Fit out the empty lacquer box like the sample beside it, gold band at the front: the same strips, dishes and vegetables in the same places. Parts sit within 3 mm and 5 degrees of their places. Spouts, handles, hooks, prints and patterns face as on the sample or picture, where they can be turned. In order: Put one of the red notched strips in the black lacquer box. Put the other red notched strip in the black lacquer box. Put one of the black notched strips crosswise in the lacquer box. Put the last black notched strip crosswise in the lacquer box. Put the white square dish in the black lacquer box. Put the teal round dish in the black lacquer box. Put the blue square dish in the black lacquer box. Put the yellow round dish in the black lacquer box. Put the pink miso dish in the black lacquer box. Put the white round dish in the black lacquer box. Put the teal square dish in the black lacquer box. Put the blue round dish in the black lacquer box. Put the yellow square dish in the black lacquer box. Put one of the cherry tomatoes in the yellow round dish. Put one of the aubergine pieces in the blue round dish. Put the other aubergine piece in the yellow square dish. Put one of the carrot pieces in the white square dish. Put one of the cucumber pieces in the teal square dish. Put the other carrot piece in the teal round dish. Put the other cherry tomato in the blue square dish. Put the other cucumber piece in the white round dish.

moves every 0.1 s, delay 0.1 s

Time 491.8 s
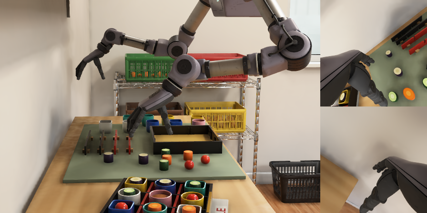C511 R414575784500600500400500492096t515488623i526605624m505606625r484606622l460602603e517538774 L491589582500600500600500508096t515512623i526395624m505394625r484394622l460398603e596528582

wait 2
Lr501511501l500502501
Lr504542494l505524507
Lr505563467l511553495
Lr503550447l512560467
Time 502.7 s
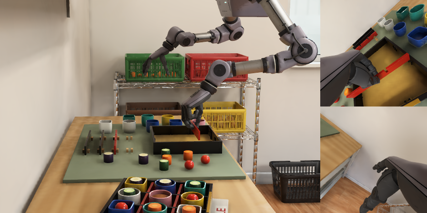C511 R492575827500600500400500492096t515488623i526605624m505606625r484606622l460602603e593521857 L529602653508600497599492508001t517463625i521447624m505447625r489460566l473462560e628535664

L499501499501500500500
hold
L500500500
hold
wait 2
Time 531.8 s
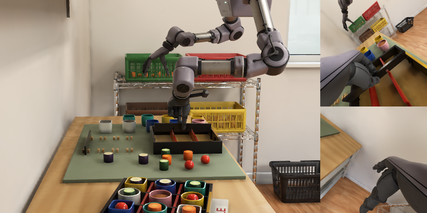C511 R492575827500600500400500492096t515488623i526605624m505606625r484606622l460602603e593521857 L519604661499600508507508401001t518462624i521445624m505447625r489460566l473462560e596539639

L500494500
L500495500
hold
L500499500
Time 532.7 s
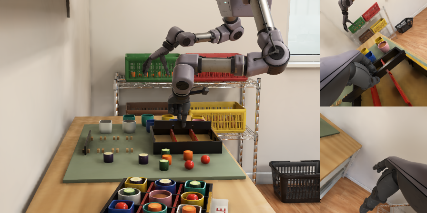C511 R492575827500600500400500492096t515488623i526605624m505606625r484606622l460602603e593521857 L519601661500600507505507400001t518462624i521445624m505447625r489460566l473462560e595539639

L498498501497508497500
L499499501497507497500
L499499501498505498500
hold
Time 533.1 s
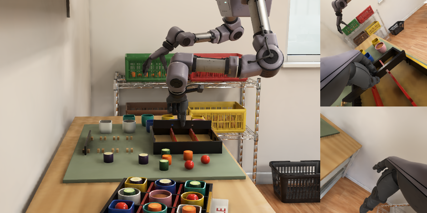C511 R492575827500600500400500492096t515488623i526605624m505606625r484606622l460602603e593521857 L519601661504600503495504400001t518462624i521445624m505447625r489460566l473462560e591542643

L500500500499501499500
L500500499
hold
hold
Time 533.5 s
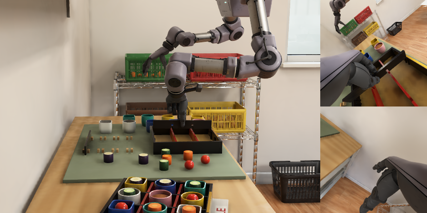C511 R492575827500600500400500492096t515488623i526605624m505606625r484606622l460602603e593521857 L518601661504600503494503400001t518462624i521445624m505447625r489460566l473462560e590543644

L501501500500500501500
L501503500
L501504499
L500504500
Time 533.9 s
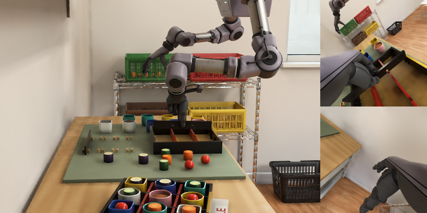C511 R492575827500600500400500492096t515488623i526605624m505606625r484606622l460602603e593521857 L519602661504600503494503400001t518462624i521445624m505447625r489460566l473462560e591543644

L500503500
L501503500
L501503500
L500503501500500499500
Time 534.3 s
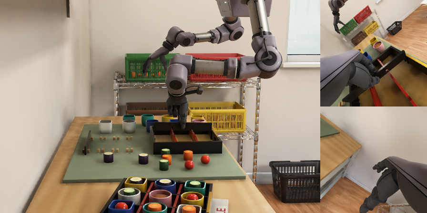C511 R492575827500600500400500492096t515488623i526605624m505606625r484606622l460602603e593521857 L519603661504600503494503400001t518462624i521445624m505447625r489460566l473462560e591543644

hold
L500501500500500499500
hold
hold
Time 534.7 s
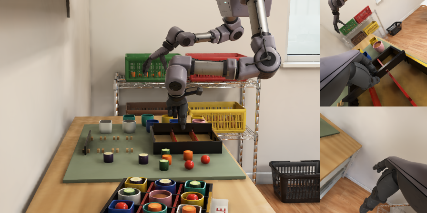C511 R492575827500600500400500492096t515488623i526605624m505606625r484606622l460602603e593521857 L519604661505600503494503400001t518462624i521445624m505447625r489460566l473462560e590543645

L500500500501500500500
L500501499502500500500
L500502499
L500503500
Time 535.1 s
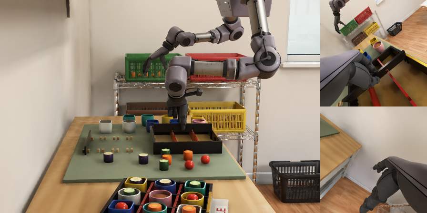C511 R492575827500600500400500492096t515488623i526605624m505606625r484606622l460602603e593521857 L519604661505600504494505400001t518462624i521445624m505447625r489460566l473462560e590543644

hold
L500502500501500500500
hold
L500502500500500499500
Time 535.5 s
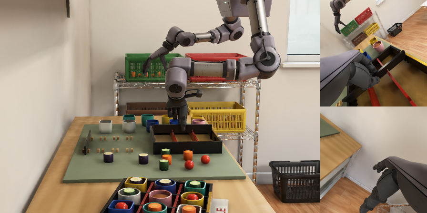C511 R492575827500600500400500492096t515488623i526605624m505606625r484606622l460602603e593521857 L519605661505600505494506400001t518462624i521445624m505447625r489460566l473462560e590543645

L500502500500500498500
L500501500
hold
hold
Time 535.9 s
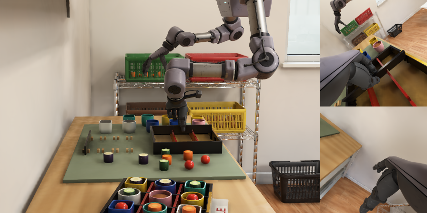C511 R492575827500600500400500492096t515488623i526605624m505606625r484606622l460602603e593521857 L519605661507600505494506400001t518462624i521445624m505447625r489460566l473462560e589544645

L500502500498500501500
L499504500497500501500
L499505501
L499504500499500500500
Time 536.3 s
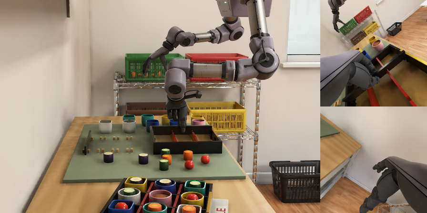C511 R492575827500600500400500492096t515488623i526605624m505606625r484606622l460602603e593521857 L519607661506600503494503400001t518462624i521445624m505447625r489460566l473462560e589544647

L500504500
L500503500
L500502500
hold
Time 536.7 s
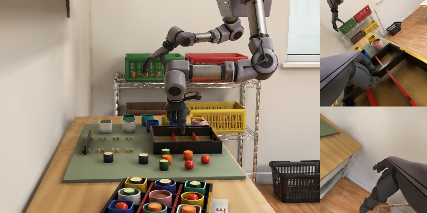C511 R492575827500600500400500492096t515488623i526605624m505606625r484606622l460602603e593521857 L519608661506600502494503400001t518462624i521445624m505447625r489460566l473462560e588545648

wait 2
L500504500
L500508500499500500500
L500509500
L500507500
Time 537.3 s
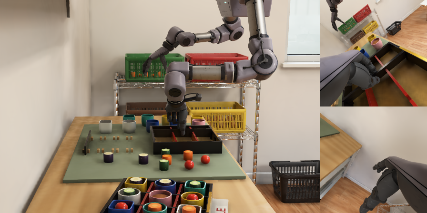C511 R492575827500600500400500492096t515488623i526605624m505606625r484606622l460602603e593521857 L519610661506600502494502400001t518462624i521445624m505447625r489460566l473462560e588546650

L500504500
hold
hold
hold
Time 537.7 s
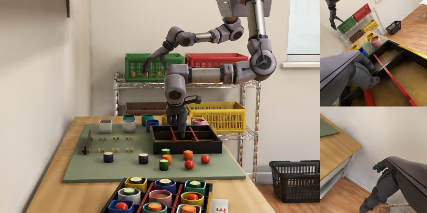C511 R492575827500600500400500492096t515488623i526605624m505606625r484606622l460602603e593521857 L519612661506600502494502400002t518462624i521445624m505446625r489460566l473462560e587546650

Lt500496499i500502499m500499500
L500499500t499500500i500501500m500501500
Lt500501500i500499500m500499500
hold
Lt500501500i500499500m500499500
L500498500500499500500i500499500m500499500
L500490500500496500500t500505500i500495500m500495500
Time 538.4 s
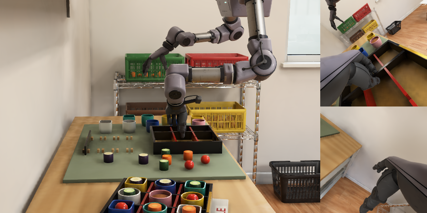C511 R492575827500600500400500492096t515488623i526605624m505606625r484606622l460602603e593521857 L519611661506600502495502400005t517464624i521443625m505445625r489460566l473462560e588546650

L499481499500492500500t499506500i501493500m500492500
L492476498500487500500i500495501m500493500
L483478497499483500500t498502500
L471486495499481500500i500499500m500498500
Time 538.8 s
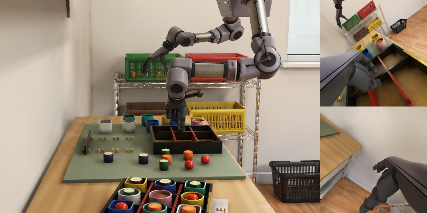C511 R492575827500600500400500492096t515488623i526605624m505606625r484606622l460602603e593520857 L517604661506600502508501400018t517470624i522437625m505437625r489460566l473462560e591543644

L463494493500480501500
L459499492500479501500
L460501493499480501500
L460501494499480501500
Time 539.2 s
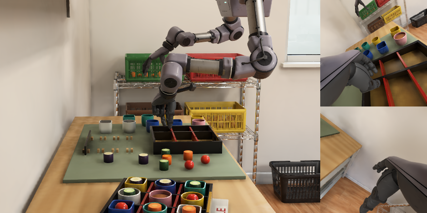C511 R492575827500600500400500492096t515488623i526605624m505606625r484606622l460602603e593521857 L502601658505600503537501407019t515470624i522436625m505436625r489460566l473462560e583544645

L459500493499480501500
L459500492499480501500
L459500493499480501500
L460500493499480500500
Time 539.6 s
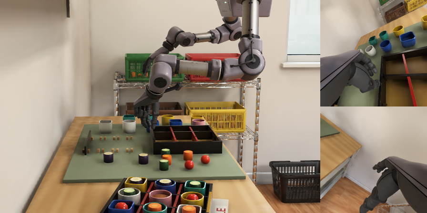C511 R492575827500600500400500492096t515488623i526605624m505606625r484606622l460602603e593521857 L484601654504600503562500421019t515470624i522436625m505436625r489460566l473462560e572546649

L460500493498480500500
L458500493498480501500
L460500494498481501500
L459500493499480501500
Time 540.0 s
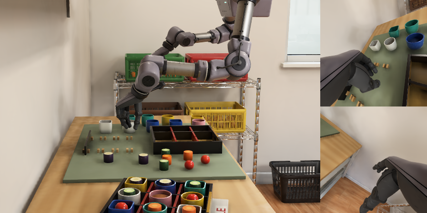C511 R492575827500600500400500492096t515488623i526605624m505606625r484606622l460602603e593521857 L468601651503600503582499442019t515470624i522436625m505436625r489460566l473462560e560547656

L460500493499480501500
L459500493498480501500
L460500493498481501500
L460500493498480501500
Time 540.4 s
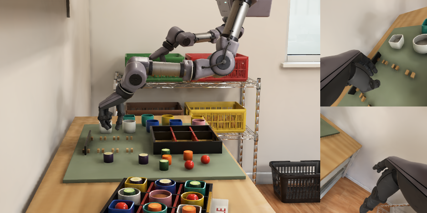C511 R492575827500600500400500492096t515488623i526605624m505606625r484606622l460602603e593521857 L451601648502600502595499468019t515470624i522436625m505436625r489460566l473462560e547544662

L460501493498480501500
L464504494498480501500
L472508495498482500500
L484511498499486500500
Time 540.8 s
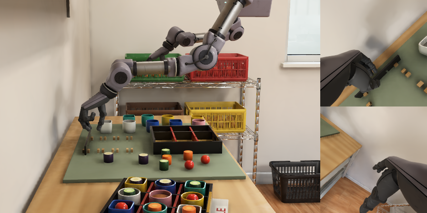C511 R492575827500600500400500492096t515488623i526605624m505606625r484606622l460602603e593521857 L435602645500600501600500496019t515470624i522436625m505436625r489460566l473462560e533538668

L492511499499490501500
L498508500
L500503500499498500500
hold
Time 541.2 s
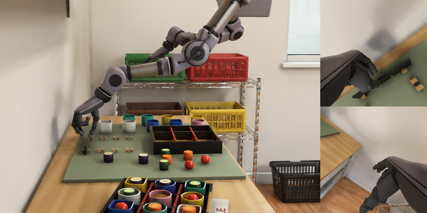C511 R492575827500600500400500492096t515488623i526605624m505606625r484606622l460602603e593521857 L432606645500600500600500508019t515470624i522436625m505436625r489460566l473462560e530537670

hold
L501507500
L500513500
L500515500
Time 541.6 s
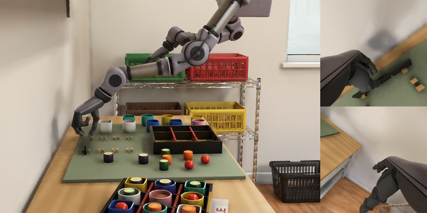C511 R492575827500600500400500492096t515488623i526605624m505606625r484606622l460602603e593521857 L432608644500600500600500508019t515470624i522436625m505436625r489460566l473462560e529536670

L500513500
L501509501
L500503501
hold
